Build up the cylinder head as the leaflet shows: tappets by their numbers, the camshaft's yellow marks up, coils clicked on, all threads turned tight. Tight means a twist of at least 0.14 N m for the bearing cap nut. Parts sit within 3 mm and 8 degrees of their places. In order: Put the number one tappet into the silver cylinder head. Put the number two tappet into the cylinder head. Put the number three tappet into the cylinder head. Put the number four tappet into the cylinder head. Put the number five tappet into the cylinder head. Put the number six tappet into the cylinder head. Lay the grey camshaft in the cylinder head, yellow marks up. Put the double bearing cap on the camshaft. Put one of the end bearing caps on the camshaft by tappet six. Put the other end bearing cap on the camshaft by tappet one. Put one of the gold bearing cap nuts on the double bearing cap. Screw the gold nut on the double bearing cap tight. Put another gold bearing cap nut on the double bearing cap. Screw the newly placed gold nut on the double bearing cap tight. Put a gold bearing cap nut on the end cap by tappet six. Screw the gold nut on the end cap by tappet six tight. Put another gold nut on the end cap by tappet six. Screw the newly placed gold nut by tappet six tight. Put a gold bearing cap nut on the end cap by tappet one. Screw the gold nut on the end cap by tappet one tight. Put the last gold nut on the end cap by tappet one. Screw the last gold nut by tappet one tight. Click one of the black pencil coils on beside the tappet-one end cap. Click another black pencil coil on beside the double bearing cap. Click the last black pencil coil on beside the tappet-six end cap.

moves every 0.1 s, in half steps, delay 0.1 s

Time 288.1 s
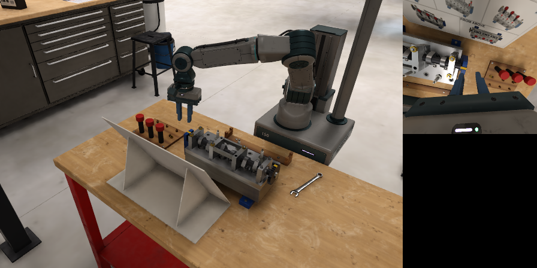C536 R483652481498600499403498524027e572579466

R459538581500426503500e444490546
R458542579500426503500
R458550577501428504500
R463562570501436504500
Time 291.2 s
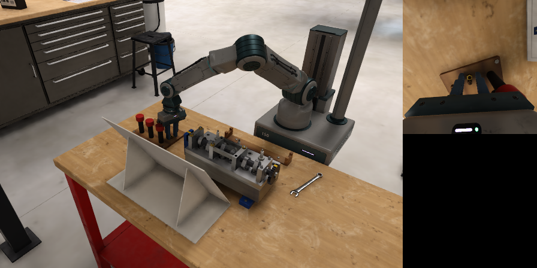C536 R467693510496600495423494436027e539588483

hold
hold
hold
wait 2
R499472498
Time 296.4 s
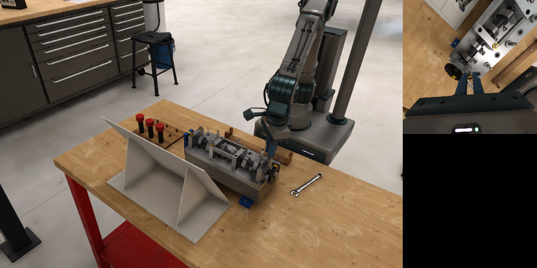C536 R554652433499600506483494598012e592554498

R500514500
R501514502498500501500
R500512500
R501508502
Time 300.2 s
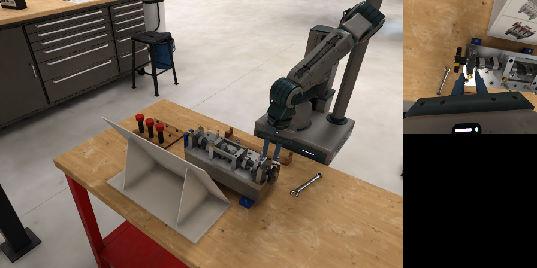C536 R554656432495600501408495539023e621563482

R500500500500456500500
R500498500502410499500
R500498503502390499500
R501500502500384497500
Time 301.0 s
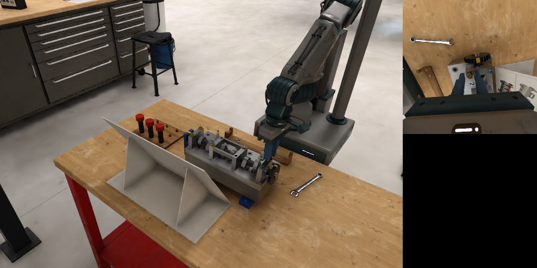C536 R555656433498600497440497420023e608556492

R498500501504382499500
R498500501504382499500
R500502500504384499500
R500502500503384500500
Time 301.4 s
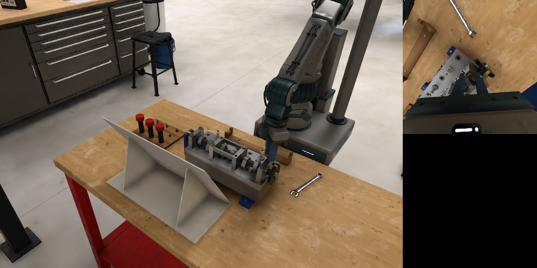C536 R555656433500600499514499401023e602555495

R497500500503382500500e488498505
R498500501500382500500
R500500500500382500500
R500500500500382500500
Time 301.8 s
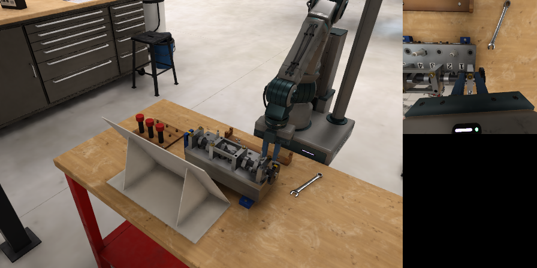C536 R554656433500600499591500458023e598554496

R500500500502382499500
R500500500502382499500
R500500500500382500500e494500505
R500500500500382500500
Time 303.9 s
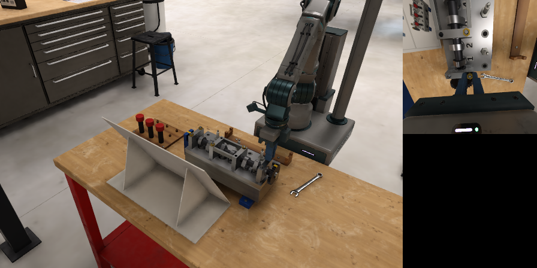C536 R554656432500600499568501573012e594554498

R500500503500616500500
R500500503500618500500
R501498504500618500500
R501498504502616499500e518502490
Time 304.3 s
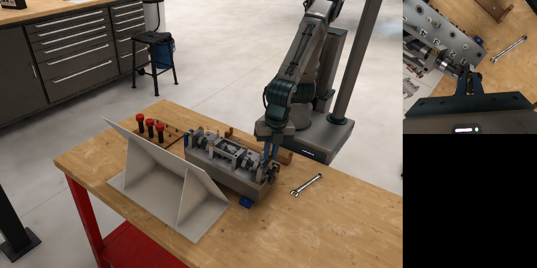C536 R554656432500600499600500495012e596554497

R501498504502616499500
R501498504500616500500
R501498504500616500500
R501498504500616500500
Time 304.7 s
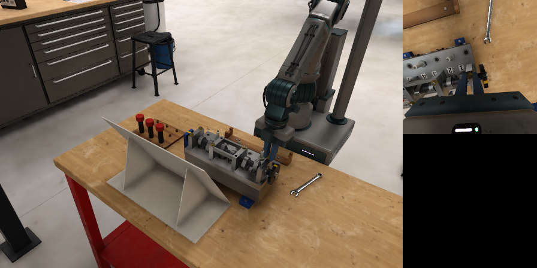C536 R554656432500600499561500421012e599554495

R503498503500618500500e524506487
R503498503500618500500
R503498503500616500500
R501498502499616498500
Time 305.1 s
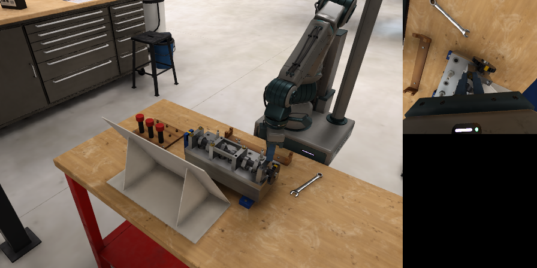C536 R554657433499600500489500401012e603556493

R501498502499616498500e530508482
R501496502498616501500
R501496502498616501500
R501496502500616500500
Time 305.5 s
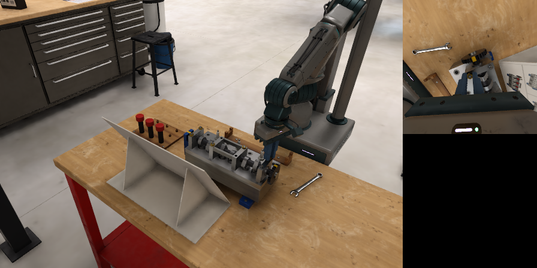C536 R554657433500600500411500454012e609557489

R501496502500616500500
R500496500498614501500
R500496500498608501500e546530468
R500496500500582500500
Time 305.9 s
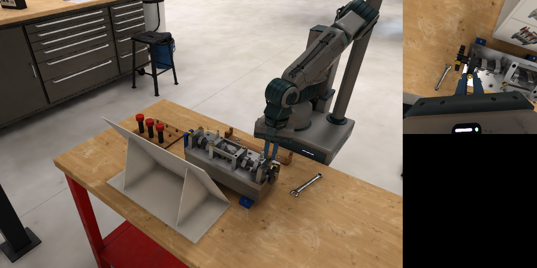C536 R554657433500600500404500528012e617562483

R500494500500550500511
R500494500498522501500
hold
hold
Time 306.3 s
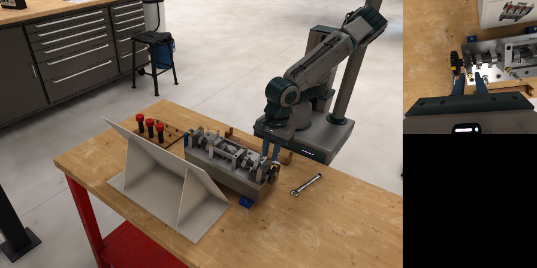C536 R554656433500600499424500565023e623565479

hold
hold
hold
hold
R500502500502458499500
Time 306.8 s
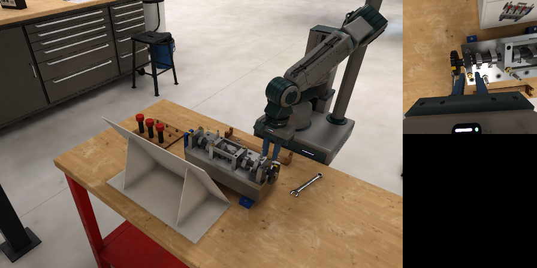C536 R554656433500600499424500565023e623565480

R500502500502416499500
R498500501500394500500
R498498501500386500500
R500500500500384500500
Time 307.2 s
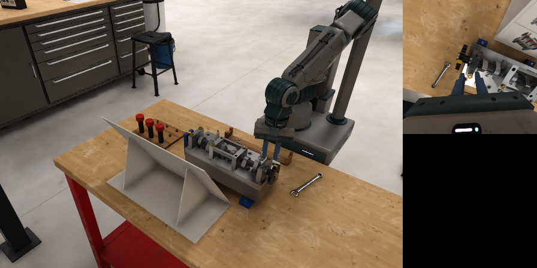C536 R554657433500600500402500519023e617561484

R500500500500384500500
R500500500500382500500
R500500500500382500500e473490515
R498500501500382500500
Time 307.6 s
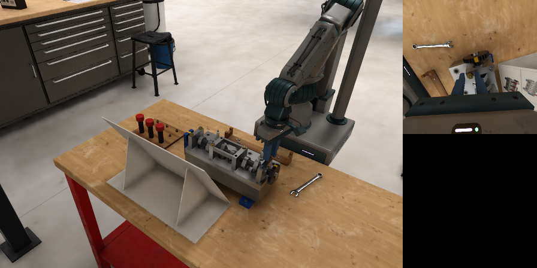C536 R554656433500600499431499428023e608557490

R500500500503382500500
R500500500503382500500
R500500500500384500500
R500500500500384500500
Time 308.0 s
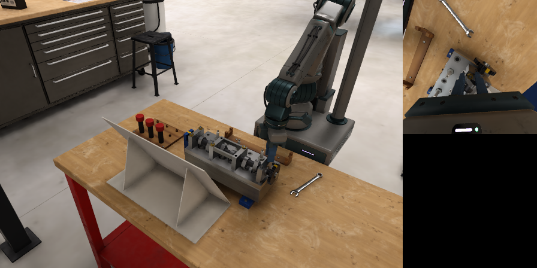C536 R554657433500600500513500401023e602555493

R498500501500382500500
R500500500502382499500
R500500500502382499500e488498505
R500500500500382500500
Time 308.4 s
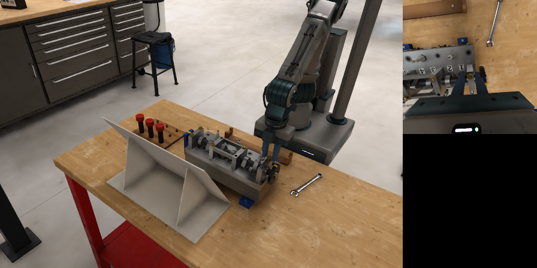C536 R554656433500600500578500438023e598554496

R500500500500382500500
R498500501500382500500
R500500500500382500500
R501500502500382500500
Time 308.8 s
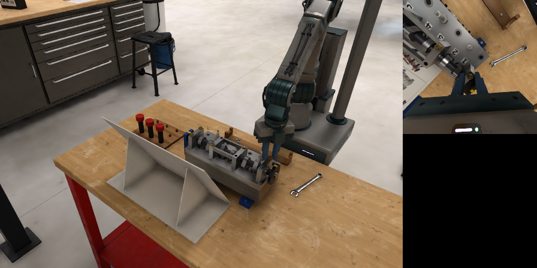C536 R554656433500600499598500522023e595554497

R500500500500382500500
R500500500501382502500e496500501
R500500500500390500477
R503500500500432500500
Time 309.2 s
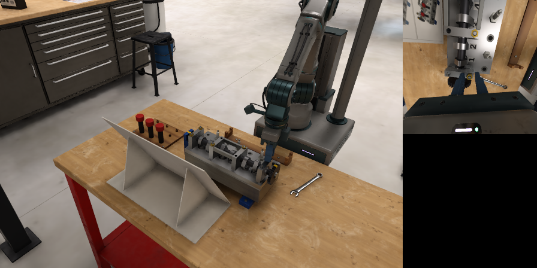C536 R554656433500600500534501594022e593554499

hold
R500500503500496500500
hold
hold
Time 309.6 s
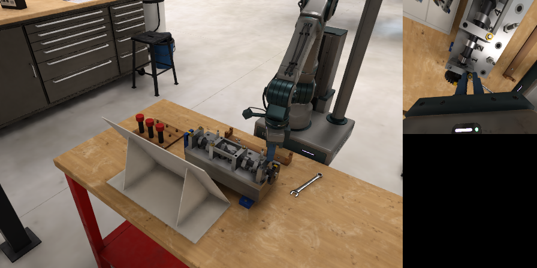C536 R555656433500600499514501599012e592554499

R500500503500532500500
R500500503500566500500
R500500503502594499500
R500500503502612499500
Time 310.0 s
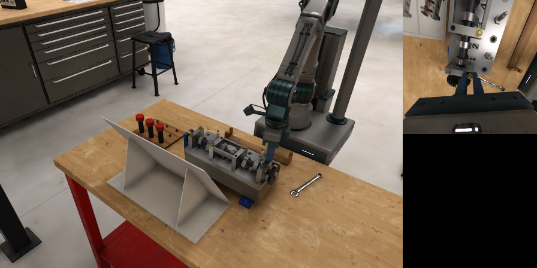C536 R555656432500600499545501590012e593554499

R500500503500618500500
R500500503500620500500
R500498503502620499500e518502490
R501498504502620499500
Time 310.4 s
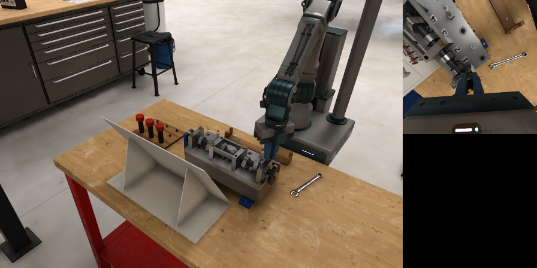C536 R554657432500600499597501524012e595554498

R501498504500622500500
R501498504500622500500
R501498504500620500500
R501498504500620500500
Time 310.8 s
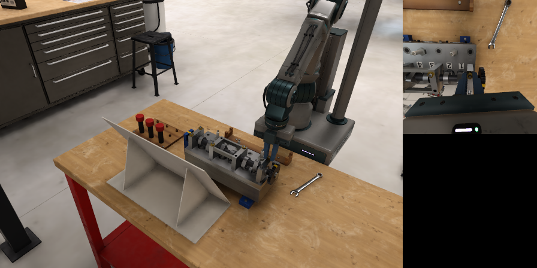C536 R554657432499600499579500439012e598554496

R501498504500622500500e521504487
R503498503499622498500
R503498503499620498500
R503498503500620500500
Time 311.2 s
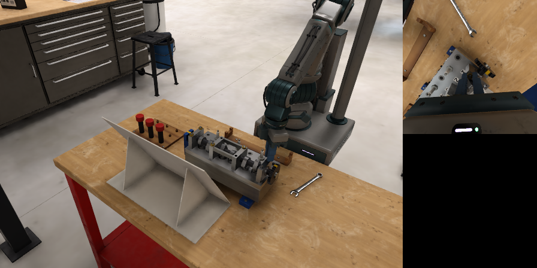C536 R554657433500600499503499400012e602555494

R501498502500620500500e528510483
R501498502499620498500
R501496502499620498500
R501496502498620501500e537512478
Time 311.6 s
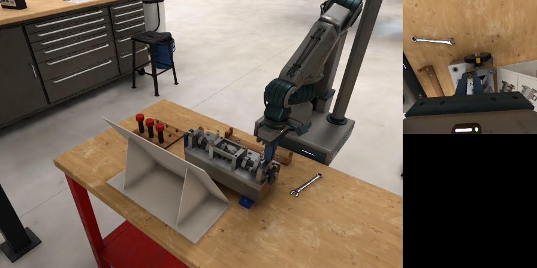C536 R554657433500600500424500435012e607557490

R501496502498620501500
R501496502498618501500
R500496500500618500500
R500496500500612500500
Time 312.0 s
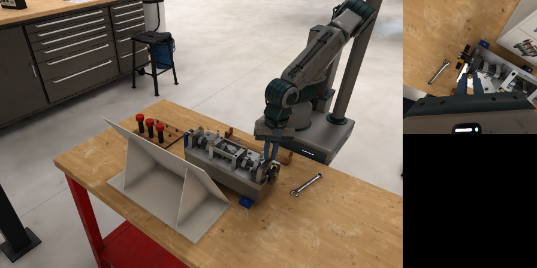C536 R554657433500600500402500519012e615560485

R500496500498582501500e537526473
R500494500498548501511e533524477
R500494500500522500500
R500494500501508502500
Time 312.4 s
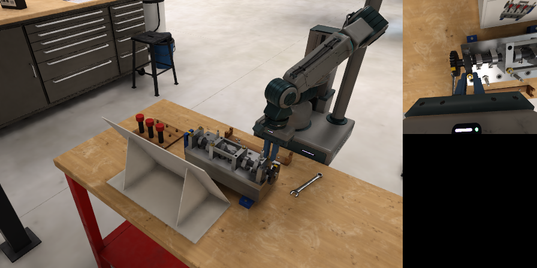C536 R554657433500600499426501567023e623566479

hold
hold
hold
hold
hold
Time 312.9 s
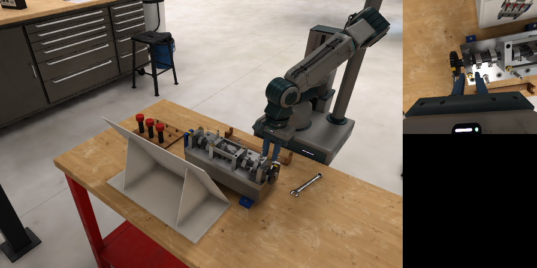C536 R554657433500600500427500568023e624567478

hold
R498502501
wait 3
R501500502500458500500
R500500500500414500500
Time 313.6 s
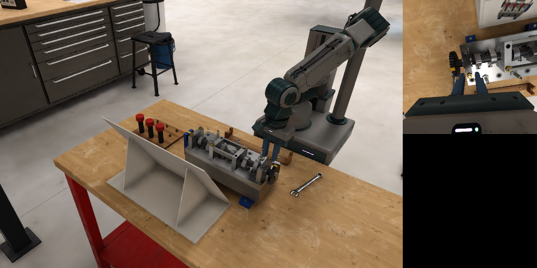C536 R554657433500600500427500568023e624567478

R498500501500394500500
R498500501502386499500
R500500500502382499500
R500500500500382500500
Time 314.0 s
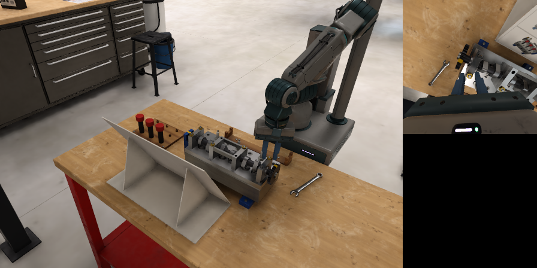C536 R554657433500600500401500512023e615561485

R500500500500384500500
R501500502500384500500e472488519
R500500500500382500500
R500500500502382499500
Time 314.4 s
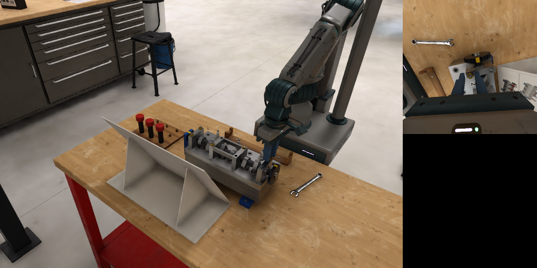C536 R554657433500600499436499423023e607557490

R498500501502382499500
R500500500500382500500
R500500500500382500500
R500500500500384500500
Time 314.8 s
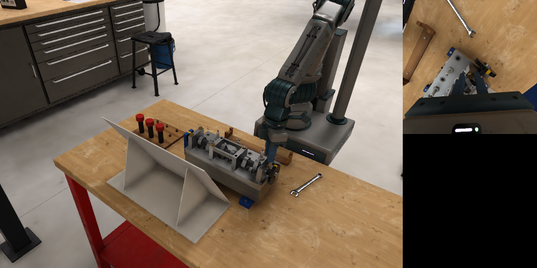C536 R554657433500600500520500402023e601555494

R500500500500384500500e490498506
R500500500500382500500
R501500502501382502500
R498500501501382502500
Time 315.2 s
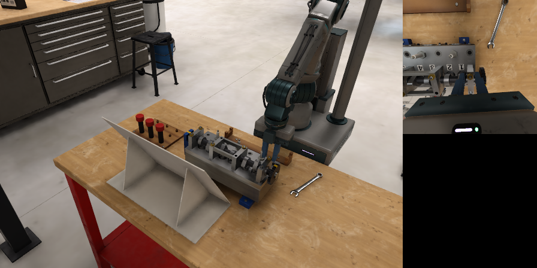C536 R554657433500600499589500454023e598554496

R500500500502382499500
R500500500502382499500
R500500500500382500500
R500500500500382500500
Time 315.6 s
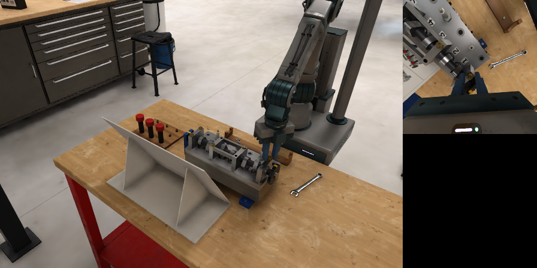C536 R554657433500600500592500540023e595554497

R500500500500382500500
R500500500500390500477e495500504
R500500500500432500500
R500500500500476500500
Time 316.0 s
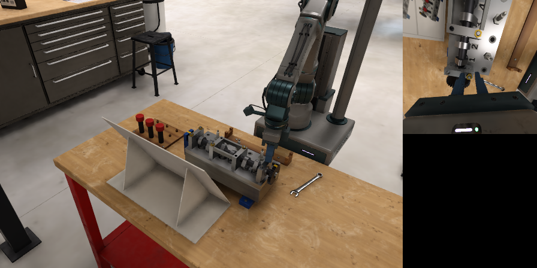C536 R554657433500600499529501596015e592554499

hold
hold
hold
R500500503500532500500
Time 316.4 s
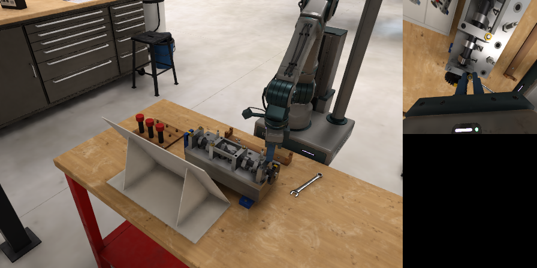C536 R554657433500600499518501598012e592554499

R500498503500564500500
R500498503500592500500
R501498502500610500500
R501498502500618500500
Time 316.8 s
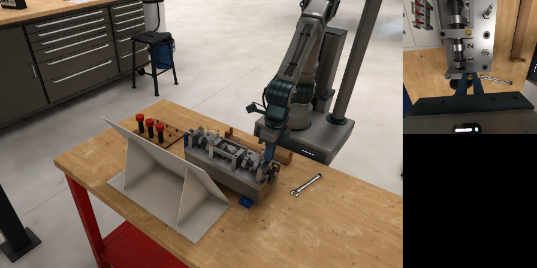C536 R554657433500600499556501583012e593554498

R501498502500620500500
R500498503500618500500
R500498503500618500500e518502490
R500498503500618500500
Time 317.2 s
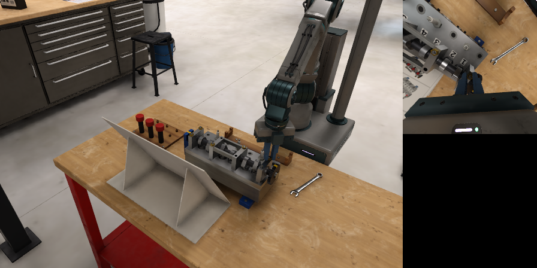C536 R554657433500600500600500498012e595554497

R500498503500618500500
R500498503500618500500
R500498503498618501500
R500498503498618501500e523504490
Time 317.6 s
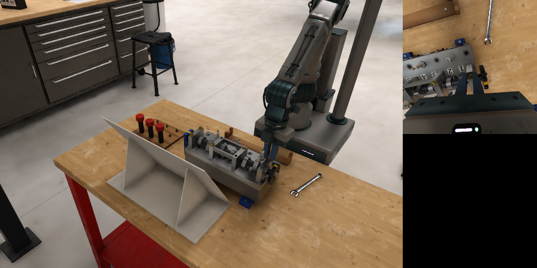C536 R554657433500600500561500421012e599555495

R500498503500618500500
R500498503500618500500
R500498503500618500500
R500496503500618500500
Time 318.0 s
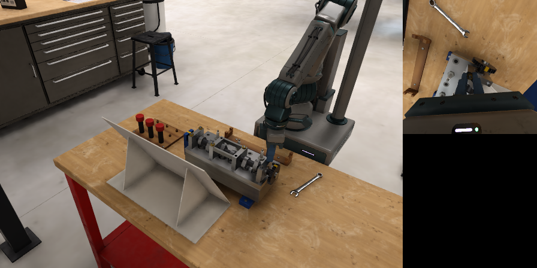C536 R554657433500600500477500403012e604556492

R500496503498618501500e531510484
R500496503498618501500
R500496503500618500500
R500496503500618500500
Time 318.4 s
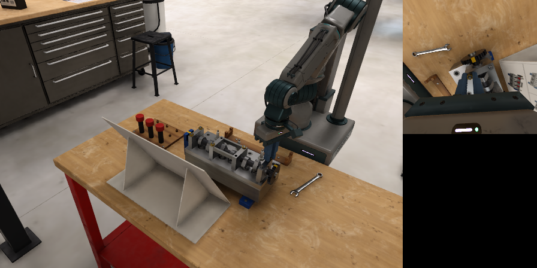C536 R554657433500600500410500456012e610558488

R500496503500618500500
R500496503498618501500e548526466
R500494503498614501500
R500494503500584500500
